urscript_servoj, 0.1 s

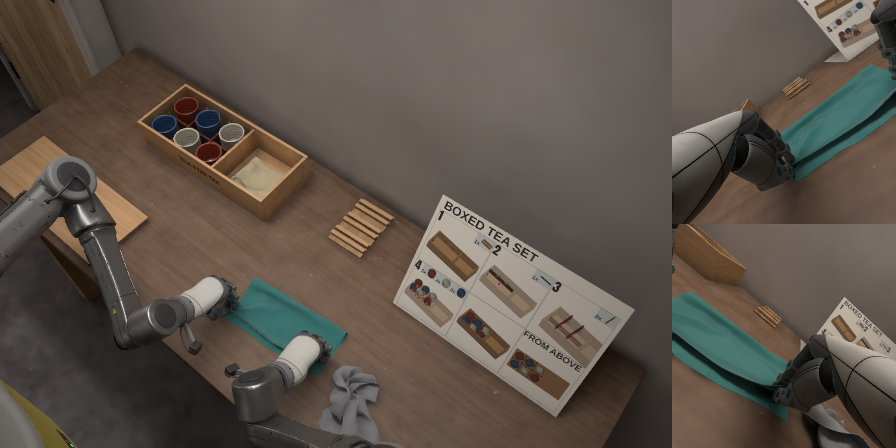R joints 74 55 -118 126 -6 -75 122, 569 -156 25, 31 -2 -95, 95 10 31, 0, tips 17 41 135, 25 55 136, 6 56 135, -11 57 131. L joints 70 40 -109 129 9 -95 126, 531 70 24, 24 2 -97, -97 -8 -24, 1, tips 17 -42 134, 25 -60 136, 7 -58 135, -11 -58 132. Torso joints 696. Base. Camera 230 -558 1300, 41 38 -83, 66 -75 -2
servoj([1.2840, 0.9517, -2.0628, 2.2073, -0.1060, -1.3125, 2.1303]) # right
rq_move(255) # right
set_thumb([0.017, 0.041, 0.135]) # right
set_index([0.025, 0.055, 0.136]) # right
set_middle([0.006, 0.056, 0.135]) # right
set_ring([-0.011, 0.057, 0.131]) # right
servoj([1.2247, 0.6942, -1.8970, 2.2522, 0.1496, -1.6608, 2.1931]) # left
rq_move(252) # left
set_thumb([0.017, -0.042, 0.134]) # left
set_index([0.025, -0.060, 0.136]) # left
set_middle([0.007, -0.058, 0.135]) # left
set_ring([-0.011, -0.058, 0.132]) # left
set_torso([0.696])
set_base([0.000, 0.000, 0.0000])

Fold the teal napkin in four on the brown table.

servoj([1.2856, 0.9547, -2.0619, 2.2121, -0.1047, -1.3137, 2.1285]) # right
set_thumb([0.017, 0.044, 0.134]) # right
set_index([0.025, 0.060, 0.134]) # right
set_middle([0.006, 0.057, 0.135]) # right
set_ring([-0.011, 0.059, 0.131]) # right
servoj([1.2265, 0.6956, -1.8942, 2.2565, 0.1524, -1.6636, 2.1916]) # left
rq_move(231) # left
set_thumb([0.016, -0.037, 0.135]) # left
set_index([0.025, -0.062, 0.135]) # left
set_middle([0.006, -0.063, 0.136]) # left
set_ring([-0.011, -0.063, 0.132]) # left
set_base([0.000, 0.000, -0.0002])
